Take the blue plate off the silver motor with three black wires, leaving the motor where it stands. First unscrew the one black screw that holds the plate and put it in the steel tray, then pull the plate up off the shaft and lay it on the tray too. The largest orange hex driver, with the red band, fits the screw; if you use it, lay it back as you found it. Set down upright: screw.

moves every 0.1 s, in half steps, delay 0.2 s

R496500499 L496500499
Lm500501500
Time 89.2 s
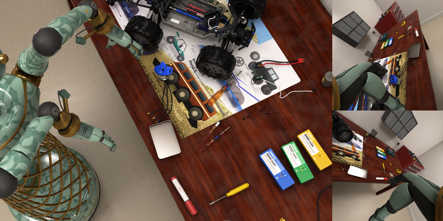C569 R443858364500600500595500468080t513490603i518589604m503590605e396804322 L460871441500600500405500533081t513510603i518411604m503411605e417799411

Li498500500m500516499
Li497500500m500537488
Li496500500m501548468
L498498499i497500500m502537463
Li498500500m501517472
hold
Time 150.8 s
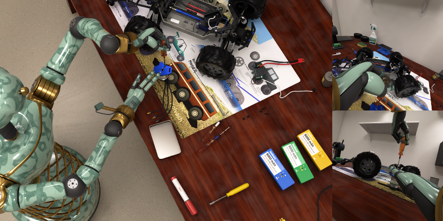C569 R467917430502569573576452543025t546587563i522620581m504629586e421899341 L494870442578556473478484404000t513465603i514458603m506461551e424875464

Rm498494506 L500506500499472502500
Rm499496504 L501506498499466502500t503472484
Rm499497503 L501506498499464502500
L500506500499464502500
L499506502500466500500
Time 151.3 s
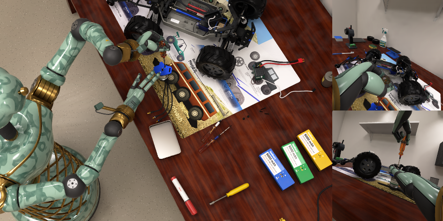C569 R467917430503569573576452543024t546587563i522620581m504629586e421899341 L494870443583555492501485401000t513465603i514459603m506461551e427870460

L500506500500466500500e508472465
L500506500499466502500e504462457
Rm498496504 L499506502499464502500e504466455
L499506502499464502500e505470452
L499506502500466500500
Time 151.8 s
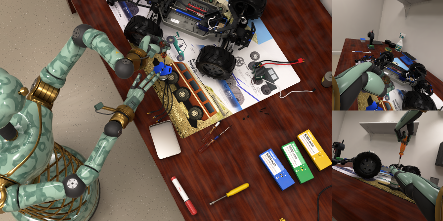C569 R467917430502569572576452543025t546587563i522620581m504629585e421899341 L494870444581556519533485407000t513465603i514459603m506461551e430862450

L499506502500468500500
L498506501500480500500
hold
Rm498496505
hold
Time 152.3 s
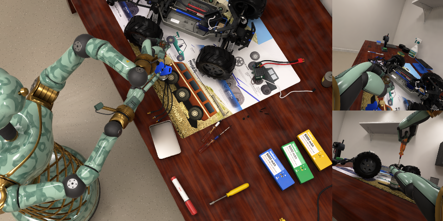C569 R467917430502569572576452543025t546587563i522620581m504629585e421899342 L493870444573555539555485418000t513465603i514459603m506461551e432857438

hold
Rm499496504 L500502500e498494491
Rm499497503 L500500500499502502500e492490492
L500500500500516500500e484490512
Rm498496504 L498500499498530499500
L496500501498536499500t504472484
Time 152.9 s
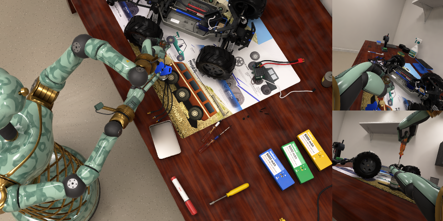C569 R467917430502569573576452543025t546587563i522620581m504629585e421899341 L494870445573556539555485418000t513465603i514459603m506461551e431855437

L496500499500538500500i504521488
L497500497502538501500e485520548
L499500498500538500500t504475487i504518490
Rm497496504 L498500499500536500500t502479490i502515493
L498500499500536500500t503476488i503517491e490532543
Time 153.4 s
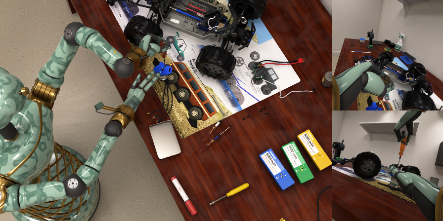C569 R467917431502569573576452543024t546587563i522620581m504629586e421899341 L494870444582556513525485404000t512465603i515459603m506461551e424857449

L499500498500538500500t502480490i502514493e498544543
L499500498500538500500t502480491e502550538
L496500499500536500500e501550532
L496500499500536500500t503479490i502515492e503548528
L499500498500536500500t502480490i501514493
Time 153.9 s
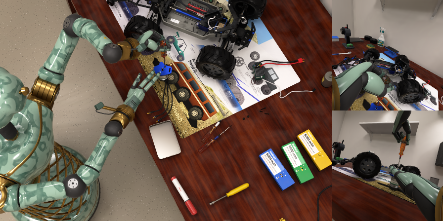C569 R467917431503569573576452543024t546587563i522620581m504628586e421899341 L494870442581556482490484402000t513465603i516458604m506461552e421867461

L499500498500536500500t503480490e501540519
L497498497500538500500
L498500499501536498500e499532512
L498500499501536498500
L496500499500538500500t503480491
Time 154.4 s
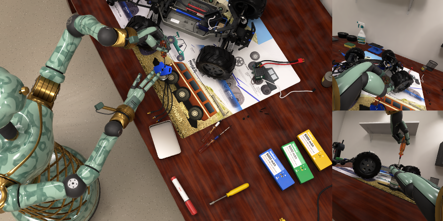C569 R467917431503569573576452543024t546587563i522620581m504628586e421899341 L494870441570556455456484412000t513465603i516458604m506461552e421878468

Rm498496505 L497498497500538500500i501514493
L499500498500536500500
Rm498496504 L497500497501536498500
Rm498497504 L496500499501536498500
L498500499502536501500
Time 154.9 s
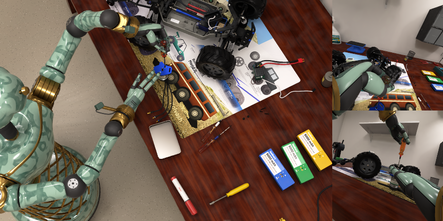C569 R467917431503569573576452543025t546587563i522620581m504629586e421899341 L493870440549556433428484433000t513465603i515458604m506461552e420883470

L498500499502536501500
Rm498494506 L497500497500538500500
Rm498497503 L497498497500538500500
Rm498494506 L496498499501536498500
Rm497496503 L496500499501536498500
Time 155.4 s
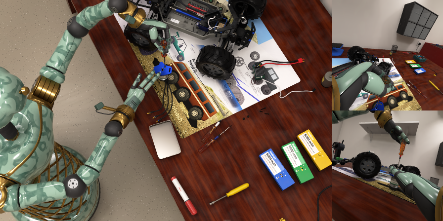C569 R467917431503569573576452543024t546587563i522620581m504629586e421899341 L492870440523556420409484463000t513465603i515458604m506461552e421882469

Rm497498502 L496500499502536501500
Rm497497502 L497500497502534501500t504478489i502515492
L495500496500522500500t504480490i502514493
Rm497497503
Rm497496504
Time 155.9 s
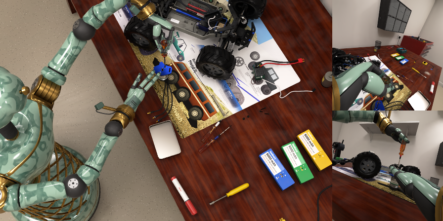C569 R467917431502569573576452543025t546587563i522620581m504629585e421899341 L491869440494556417401484496000t513465603i515458604m506462552e428874461

hold
hold
L497504497
R492500498m497496505 L497506497500498500500
L496506499502484501500
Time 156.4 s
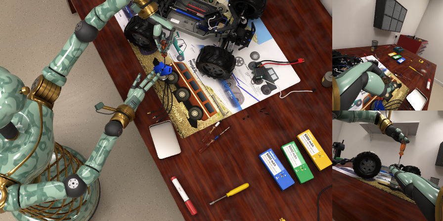C569 R467917431502569573576452543024t546587563i522620581m504629585e421899341 L491869440492555417401484500000t513465603i514458604m506462552e429873460

R494502498 L496506499502468501500t503477489i503516492
Rm498497503 L496506499500462500500t504474486i504519489
L498506499498462499500t504472484i504522487
L501506498498462499500
Rm499497504 L501506498499462502500i504521488
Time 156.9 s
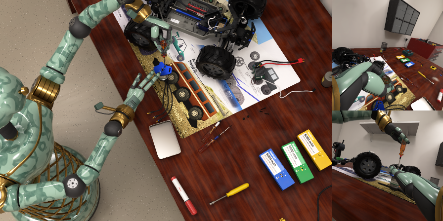C569 R467917431502569572576452543025t546587563i522620581m503629586e421899341 L491870440511556418404485477000t513465603i515458603m506462551e423878466

L498504499499462502500
L498504499499462502500
Rm499497503 L500504500500462500500
Rm499496504 L500504500498462499500e504512501
L498504499498462499500
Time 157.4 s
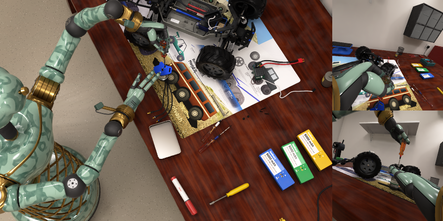C569 R467917431502569572576452543025t546587563i522620581m503629586e421899341 L492870440539556427418485445000t513465603i515458604m506462551e419883470

Rm498497503 L498504499499462502500
R494502498m498496504 L498504499499462502500
L500504500500462500500
Rm498496504 L500504500500462500500
L498504499498462499500
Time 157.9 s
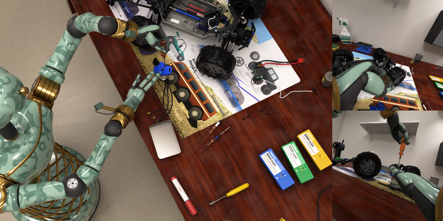C569 R467917431502569572576452543025t546587563i522620581m504629585e421899341 L493870441562556445443485420000t513465603i515458604m506461551e420882469

L498504499500462500500
L500504500500462500500
L501504498500462500500
L499504498500462500500
L498506499498460499500
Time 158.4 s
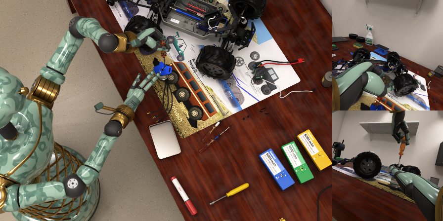C569 R467917431502569572576452543025t546587563i522620581m504629585e421899341 L494870442578556470474485405000t513465603i515458604m506461551e423876465

L499504502498460499500
Rm498496505 L500504500500462500500
L500506500500462500500
L498506499500462500500e515472463
Rm498496504 L500506500500462500500e508464458
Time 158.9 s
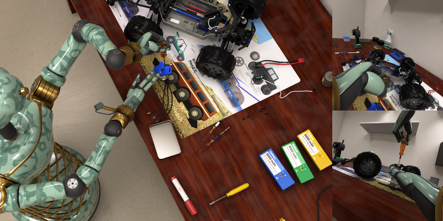C569 R467917431502569572576452543025t546587563i522620581m504629585e421899341 L494870443583556500510485402000t513465603i515458604m506461551e428869457

Rm498496504 L499506502500462500500e505462454
L499506502500462500500
L499506502498462499500
L499506502500464500500
L500506500500478500500
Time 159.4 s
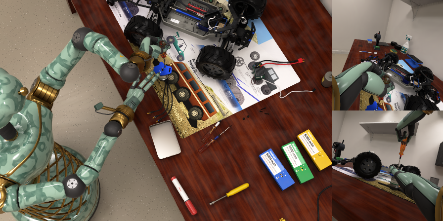C569 R467917430502569572576452543025t546587563i522620581m504629585e421899341 L493870444578556529544485411000t513465603i515458604m506461551e431859445

hold
hold
L499506502501498498500
hold
Rm499495504 L500502500500500500500e498496493
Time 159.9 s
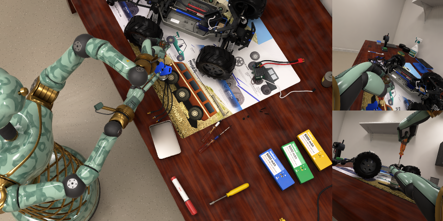C569 R467917431502569572576452543025t546587563i522620581m504629585e421899342 L493870445573556539555485418000t513465603i515458604m506461551e432857438

R496500499 L500500500500504500500e493492496
L500500500500516500500e484492514
Rm498495505 L498498499500530500500
L496498499501536498500i504521487
L494500498501536498500t503478489i503515492
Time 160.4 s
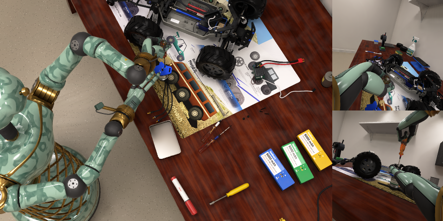C569 R467917431502569572576452543024t546587563i522620581m504628585e421899341 L494870444576556533549485414000t513465603i515458604m506461551e430855439

L497500497500536500500t503480491i502513494e485518548
L497500497500538500500
Rm498496505 L499500498500538500500t503477489i503516492
L499500498500536500500t504475487i504520489e491534541
Rm498495506 L499500498500536500500t503476488i503519490e499546541
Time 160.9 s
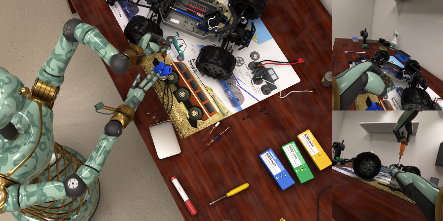C569 R467916431502569573576452543024t546587563i522620581m504628586e421898341 L494870443583556504515484402000t513465603i515457604m506461552e423858452

Rm498497504 L499500498500538500500t503480491i503514493e501550540
L498500499500538500500e500550535
L498500499500536500500i503514493e502550530
Rm498497503 L496500499500536500500t503477488i503517491
Rm498498502 L497500497500536500500t504474486i504520489e498542520
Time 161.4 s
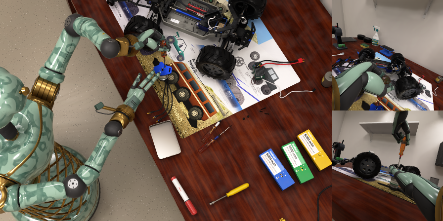C569 R467916431502569573576452543024t546587563i522620581m504628587e421899341 L494870442579556474479484403000t513465603i514458604m506461552e421869463

Rm498499501 L497500497500536500500t504476487i504518490
Rm498498502 L498500499500536500500t503480491i502514493e499532512
L498500499500536500500t503478488i503517491
L499500498500536500500t503480490i503514493
L497500497500538500500t503479489i503515492
